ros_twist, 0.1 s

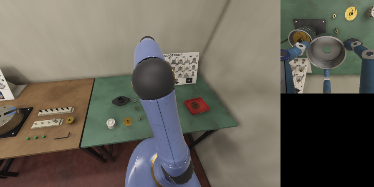R 510 33 1140, 1 1 -100, 50 86 1, 90, tips 0 -55 147, 46 25 147, -46 25 147. Base. Head -9 49. Camera 17 139 1616, 65 -10 -75, -15 -99 0

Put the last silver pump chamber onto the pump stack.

twist: {linear: {x: 0.001, y: -0.227, z: -0.001}, angular: {x: 0.00, y: 0.00, z: 0.00}}
gripper: {position: 0.075}
thumb: {thumb_x: 0.000, thumb_y: 0.000, thumb_z: 0.000}
index: {index_x: 0.000, index_y: 0.000, index_z: 0.000}
middle: {middle_x: -0.010, middle_y: -0.007, middle_z: -0.008}
cmd_vel: {linear: {x: 0.000, y: 0.000}, angular: {z: 0.00}}
head: {pan: 0.00, tilt: 0.00}
